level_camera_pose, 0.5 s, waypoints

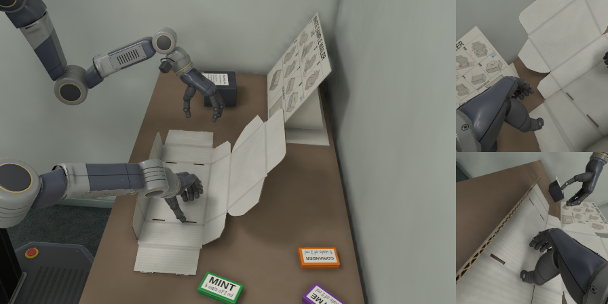R -75 877 869, 32 95 0, 8 -3 100, 58, tips 15 10 124, 21 82 125, 4 83 125, -12 84 122, -27 86 110. L -47 784 1156, -3 99 -14, -99 -1 16, 62, tips 15 -11 125, 21 -87 126, 4 -89 125, -12 -86 122, -28 -88 109. Base. Camera 895, 3 62 78, 100 -4 0
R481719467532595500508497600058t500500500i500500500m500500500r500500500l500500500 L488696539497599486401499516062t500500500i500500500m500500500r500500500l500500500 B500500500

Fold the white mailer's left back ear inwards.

R481723467531595498508499600059t501501500i503506501 L506712537499597475401502513057i500504500m500506500r500502500l500502500
